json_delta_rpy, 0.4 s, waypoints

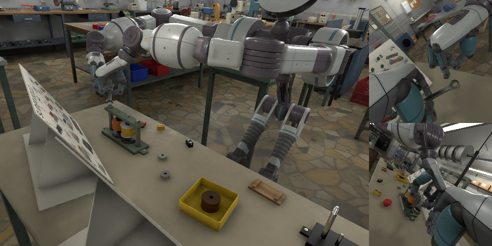R 753 -478 122, 27 37 -89, 53 72 46, 0, tips 30 54 100, 26 59 153, 8 55 93. L 759 -387 117, -3 0 -100, -84 55 3, 0, tips 24 -44 133, 28 -72 135, 8 -56 78. Base. Camera 1280 443 514, -68 -57 -47, -67 74 7

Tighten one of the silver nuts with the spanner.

{"right": {"position": {"x": 0.2, "y": 0.3, "z": -0.1}, "rotation": {"roll": -0.1, "pitch": 0.1, "yaw": -0.3}, "thumb": {"thumb_x": -0.4, "thumb_y": 1.1, "thumb_z": -0.7}, "index": {"index_x": -0.2, "index_y": 1.6, "index_z": 0.9}, "middle": {"middle_x": -0.2, "middle_y": -0.3, "middle_z": 0.6}}, "left": {"position": {"x": 3.7, "y": 9.3, "z": -2.8}, "rotation": {"roll": -0.4, "pitch": 0.2, "yaw": -0.2}, "thumb": {"thumb_x": 1.5, "thumb_y": -9.2, "thumb_z": -4.2}, "index": {"index_x": 1.2, "index_y": 8.1, "index_z": -4.4}, "middle": {"middle_x": 0.0, "middle_y": 0.0, "middle_z": -0.1}}, "base": {"forward": 0.1, "left": -0.2, "turn_left": 0.0}}
